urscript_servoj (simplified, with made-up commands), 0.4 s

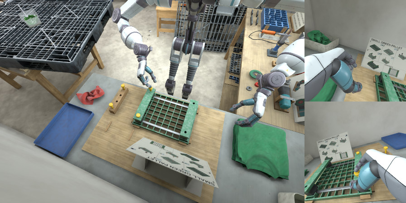R joints -4 56 -25 137 9 -37 97, 443 -137 939, 21 72 -66, 96 -26 2, 21, tips 21 29 154, 23 86 155, 8 55 93. L joints 52 93 -77 121 4 -15 137, 543 414 992, 32 -63 -71, -89 -46 1, 60, tips 21 -18 153, 30 -98 155, 6 -99 155. Torso joints 556. Base. Camera 1027 136 1726, -48 -23 -85, -37 93 -5
right: servoj([-0.0745, 0.9839, -0.4281, 2.3856, 0.1644, -0.6522, 1.6869])
right: rq_move(211)
right: set_thumb([0.021, 0.029, 0.154])
right: set_index([0.023, 0.086, 0.155])
right: set_middle([0.008, 0.055, 0.093])
left: servoj([0.9146, 1.6190, -1.3441, 2.1134, 0.0721, -0.2705, 2.3928])
left: rq_move(126)
left: set_thumb([0.021, -0.018, 0.153])
left: set_index([0.030, -0.098, 0.155])
left: set_middle([0.006, -0.099, 0.155])
set_torso([0.556])
set_base([0.000, 0.000, 0.0000])

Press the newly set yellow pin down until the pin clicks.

right: servoj([-0.0790, 0.9629, -0.4461, 2.3365, 0.1580, -0.6217, 1.6704])
right: rq_move(208)
right: set_thumb([0.021, 0.030, 0.154])
right: set_index([0.021, 0.089, 0.155])
right: set_middle([0.008, 0.055, 0.092])
left: servoj([0.9154, 1.6190, -1.3410, 2.1141, 0.0783, -0.2715, 2.3872])
left: rq_move(125)
left: set_thumb([0.021, -0.017, 0.153])
left: set_index([0.030, -0.097, 0.155])
set_base([0.000, 0.000, -0.0001])
